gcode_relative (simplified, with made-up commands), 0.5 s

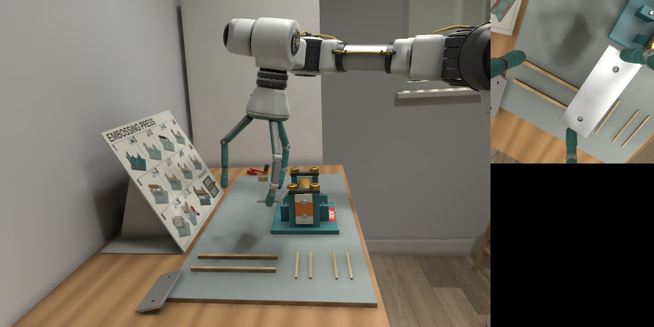R 530 -91 136, 18 0 -98, -95 24 -18, 126, tips 0 -68 200, 61 34 199, -62 34 199. Base. Camera 556 721 379, -1 -97 -23, -100 2 -6

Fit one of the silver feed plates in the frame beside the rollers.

G91 G1 X-90.4 Y-80.1 Z5.5 A-4.9 B-1.6 C3.4 S111.7
M100 (index) -2.1 0.0 -0.1
M100 (middle) 2.0 0.0 0.0
